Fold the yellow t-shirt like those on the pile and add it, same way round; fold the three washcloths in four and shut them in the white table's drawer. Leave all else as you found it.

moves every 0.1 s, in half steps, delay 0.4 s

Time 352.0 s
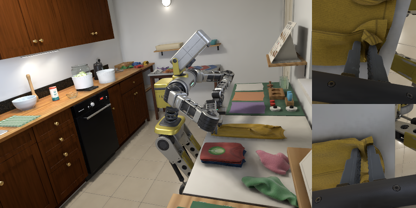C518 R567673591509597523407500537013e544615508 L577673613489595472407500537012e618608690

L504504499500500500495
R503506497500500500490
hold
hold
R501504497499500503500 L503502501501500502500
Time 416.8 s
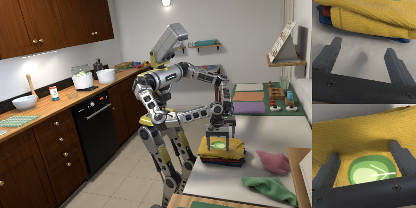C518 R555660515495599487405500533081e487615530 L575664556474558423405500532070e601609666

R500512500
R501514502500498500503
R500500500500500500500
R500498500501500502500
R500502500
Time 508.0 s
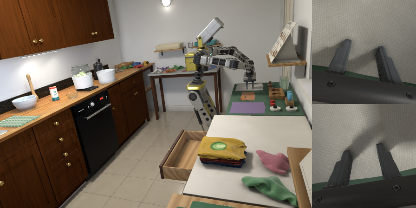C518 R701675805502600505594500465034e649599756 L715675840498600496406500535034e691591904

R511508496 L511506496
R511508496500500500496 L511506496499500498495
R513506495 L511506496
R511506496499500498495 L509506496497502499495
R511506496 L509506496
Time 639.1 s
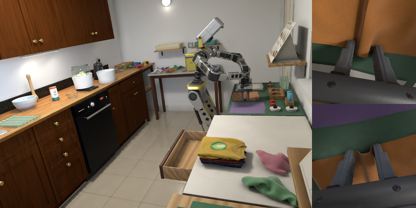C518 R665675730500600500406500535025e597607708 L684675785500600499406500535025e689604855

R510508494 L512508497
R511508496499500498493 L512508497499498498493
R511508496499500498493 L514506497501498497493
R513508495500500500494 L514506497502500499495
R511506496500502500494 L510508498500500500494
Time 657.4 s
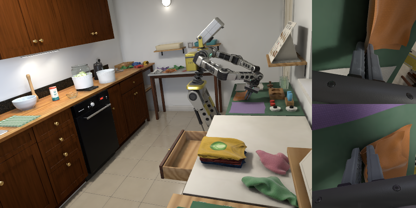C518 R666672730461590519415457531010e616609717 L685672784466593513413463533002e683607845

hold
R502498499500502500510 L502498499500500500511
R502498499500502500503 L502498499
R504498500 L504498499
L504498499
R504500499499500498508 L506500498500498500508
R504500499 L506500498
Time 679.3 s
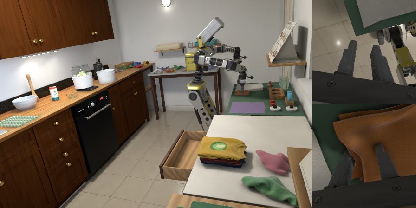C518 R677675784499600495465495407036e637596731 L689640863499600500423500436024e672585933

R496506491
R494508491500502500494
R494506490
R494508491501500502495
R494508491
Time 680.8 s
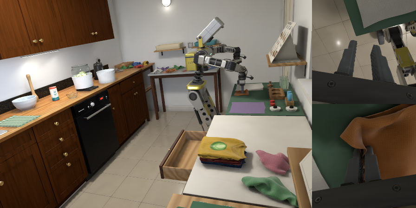C518 R675674780499600496465496406005e635596728 L689640863500600500423500436024e672585933

R498492494
R499486496502502499495
R499482496
R498480494503500501500
R498478494
R497476493502500499500
R497478493
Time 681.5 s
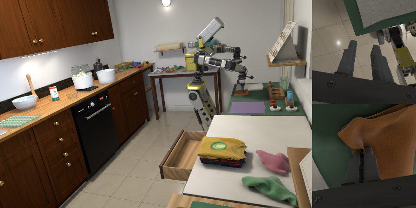C518 R675673779499600496464496407003e634595727 L689640863499600500423500436024e672585933

R496480491504500499500
R496482491
R498484490
R498488494
R498492494
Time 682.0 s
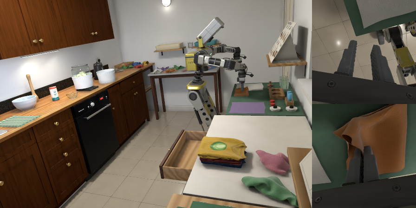C518 R674667777499600498464497407002e632592724 L689640863499600500423500436024e672585933

R499496496502500499500
hold
hold
hold
R501504504496500501500
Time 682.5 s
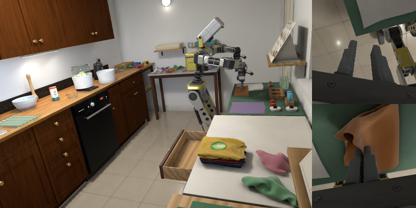C518 R673663776499600499465499407002e630590721 L689640863499600500423500436024e672585933

R503510507493500503500
R504512509491500504500
R502512510488500503500
R500512511486500503500
R501512513487500505500
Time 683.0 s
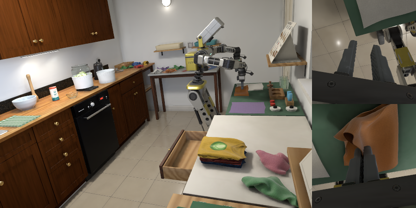C518 R673663776499600499465499407002e630590721 L689640863499600500423500436024e672585933

R500512511485500506500
R497514510483500507500
R494512511483500505500
R490510513481498506500
R486510512481500507500
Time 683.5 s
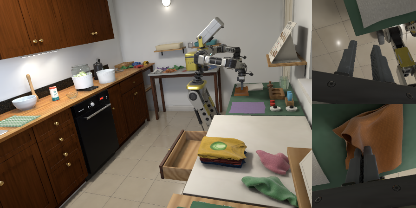C518 R674666778495599488465487407002e636591728 L689640863499600500423500436024e672585933

R484508513481500507500e522502539
R483506511481500507500e519502537
R480502510483500507500e515504533
R476502510485500506500e514500529
R476502510485500506500e510504526
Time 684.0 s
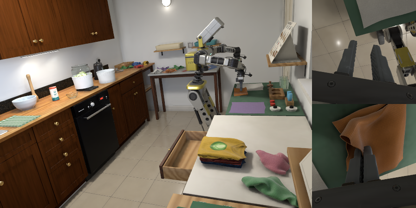C518 R672670782489595472466470411002e643593738 L689640863499600500423500436024e672585933

R478500509487500505500
R478500509489500504500
R479500506491500504500
R481500507493500503500
R489500504494500502500
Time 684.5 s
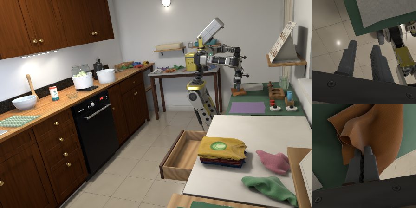C518 R666670784484589457469455417002e647594747 L689640863499600500423500436024e672586933

hold
hold
R504498499
R509498496
R513496495
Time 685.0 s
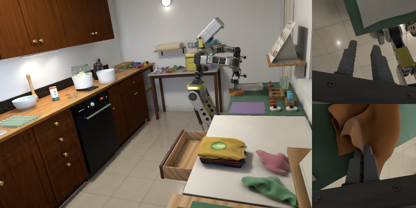C518 R661670786481585451470447420002e648596751 L689640863499600500423500436024e672586933

R513496495
R514496492499500498500
R516496491
R519496493
R522496491
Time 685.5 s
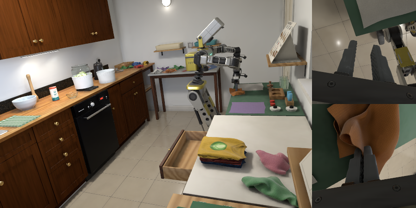C518 R663670786481585450471447421002e649595751 L689640863499600500423500436024e672586933

R525496492498500501500
R527496491494500502500
R529496491493500503500
R526498490492500501500
R519500493492500501500
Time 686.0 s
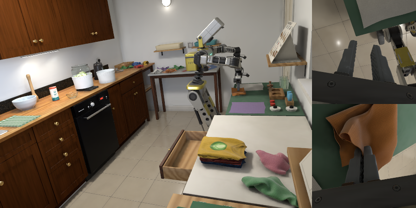C518 R667669784481585450470447421002e649594751 L689640863499600500423500436024e672586933

R514500497491498504500
R510500498491498504500
R506500500490500502500
R504502500490500502500
R503504501493500503500
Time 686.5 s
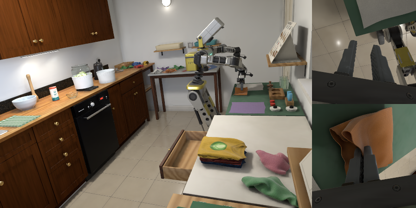C518 R674668781480581445471442424002e650594755 L689640863499600500423500436024e672586933

R503504501493500503500
R503504501493500503500
R503502501494500502500
R501502502494500502500
hold
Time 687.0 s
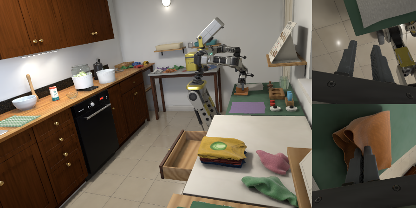C518 R676669781477576439473435429002e651596761 L689640863499600500423500436024e672586933

hold
hold
hold
hold
hold
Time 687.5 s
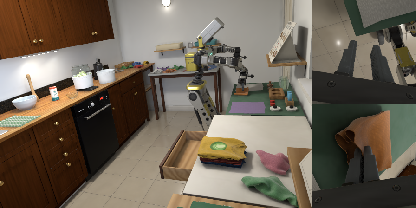C518 R676669781476572435475430433002e651597765 L689640863499600500423500436024e672586933

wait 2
R500498500502500499500
R498498501
R498498501504500499511
hold
R500498500502500499500
R498498501502500499500e501490497
R498498501502500499500
R498498501502500499500
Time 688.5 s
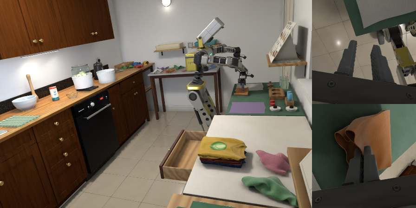C518 R676669782476573436474432431008e651597764 L689640863499600500423500436024e672586933

hold
R498500501504500499500
R499500503504500499511
hold
R500500500504500499500
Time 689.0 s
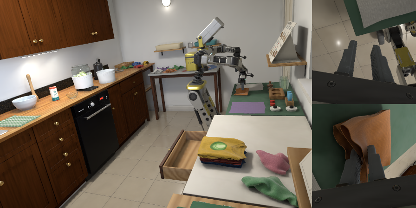C518 R676669782477575438474433430013e651595763 L689640863499600500423500436024e672586933

R499500503507500497500
R500500504509500496500
R501502508511500496500
R504502509512500497500
R504502511512500497500
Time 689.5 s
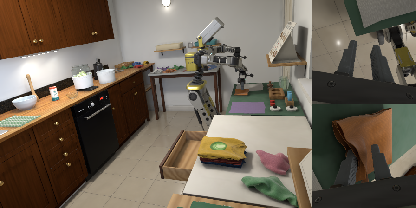C518 R676669782478577440473436428024e651595761 L689640863499600500423500436024e672586933

R504502516511500496500
R505504517513500495500
R505504517513500495500
R504504516513500495500
R505502517513500495500
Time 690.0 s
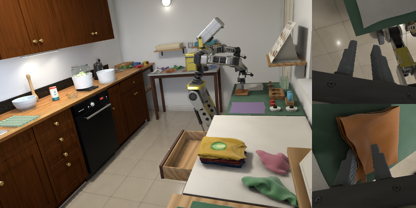C518 R676669784481583448471445422024e651594757 L689640863499600500423500436024e672586933

R507502517516500496500
R507504519516500496500
R507504519515500494500
R506504519515500494500
R505504517515500494500
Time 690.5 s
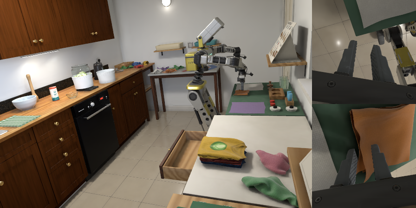C518 R677670789485590458468456416024e650595755 L689640863499600500423500436024e672586933

R507504517516500496500
R505500513516500496500
R504496509515500494500e494494479
R505486507515500494500
R507476506515500494500
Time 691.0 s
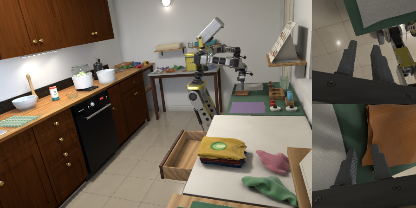C518 R679671793489595470467468411024e648596751 L689640863499600500423500436024e672586933

R506470504513500495500
R504470500513498495511
R506474498510488498500
R506478493506476500500
R503480486504468500500
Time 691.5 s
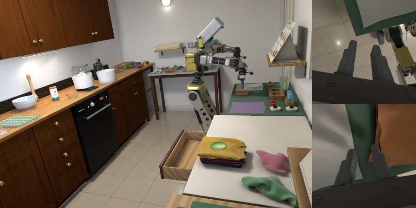C518 R681668797495599486465485407024e646594746 L689640863499600500423500436024e672586933

R503482480504466500510
R505482474504466500500
R504484473504468500500
R503486471504468500500
R503486471504468500511e485484474
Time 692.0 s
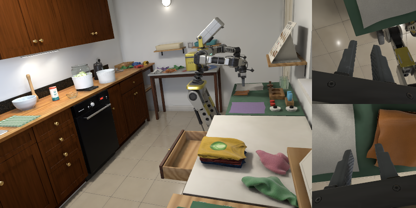C518 R682661795499600493480493402035e644591740 L689640863499600500423499436024e672586933

R503488471504470500500
R502490473503470501503
R501494476502470499500
R501496480502470499500
R500496483502470499500
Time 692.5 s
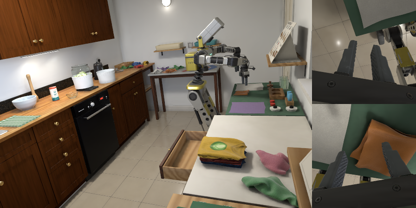C518 R683657788500600498511498401056e640588732 L689640863499600500423500436024e672586933

R500496485500468500500
R501498487500468500500
R499498487500468500500
R499498487500470500500
R499498487500470500500
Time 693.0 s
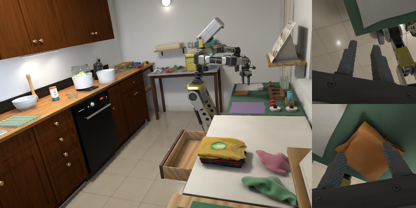C518 R683655781501600500539500408059e636587728 L689640863499600500423500436024e672586933

R500498489500472500500e495488493
R501498491500472500500e499490498
R500498489498472501500
R500500489500474500500
R499500492500476500500
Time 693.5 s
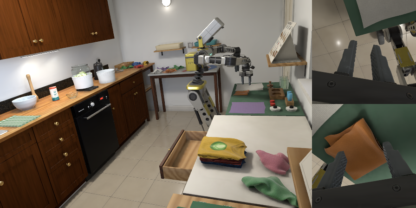C518 R683654778501600500565500424059e635586725 L689640863499600500423500436024e672586933

R499500492500476500500
R499498492500474500500
R499498492500474500500
R498500494500476500500
R498500494500478500500
